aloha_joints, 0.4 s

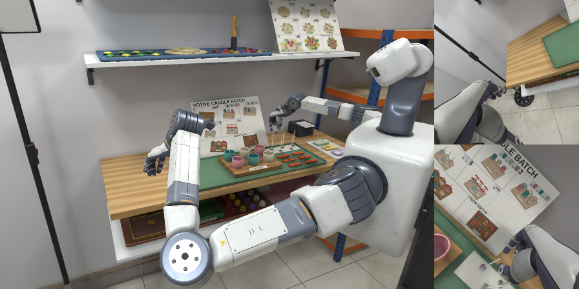R joints 80 58 -77 60 -108 51 -162, 704 -524 124, 7 -2 -100, 98 -21 7, 11, tips 15 28 125, 15 65 126, 7 43 74, -10 40 66, -21 39 60. L joints 56 57 -28 115 59 -97 36, 539 317 236, 0 0 -100, -100 0 0, 96, tips 15 12 123, 21 -106 124, 4 -106 125, -12 -107 122, -28 -104 102. Torso joints 699. Base. Camera -95 791 675, 63 -68 -39, -73 -68 2
[0.974, 0.998, -0.497, 2.000, 1.035, -1.697, 0.631, 1.00, 0.015, 0.012, 0.123, 0.021, -0.106, 0.124, 0.004, -0.106, 0.125, -0.012, -0.107, 0.122, -0.028, -0.104, 0.102, 1.391, 1.009, -1.343, 1.048, -1.893, 0.897, -2.834, 0.11, 0.015, 0.028, 0.125, 0.015, 0.065, 0.126, 0.007, 0.043, 0.074, -0.010, 0.040, 0.066, -0.021, 0.039, 0.060, 0.699, 0.000, 0.000, 0.000]

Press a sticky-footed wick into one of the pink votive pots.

[0.975, 0.997, -0.498, 1.999, 1.034, -1.697, 0.630, 1.00, 0.015, 0.012, 0.123, 0.021, -0.106, 0.124, 0.004, -0.106, 0.125, -0.012, -0.107, 0.122, -0.028, -0.104, 0.102, 1.361, 0.999, -1.347, 1.035, -1.897, 0.862, -2.829, 0.03, 0.015, 0.034, 0.124, 0.015, 0.060, 0.126, 0.007, 0.043, 0.074, -0.010, 0.040, 0.066, -0.021, 0.039, 0.060, 0.699, 0.000, 0.000, 0.000]
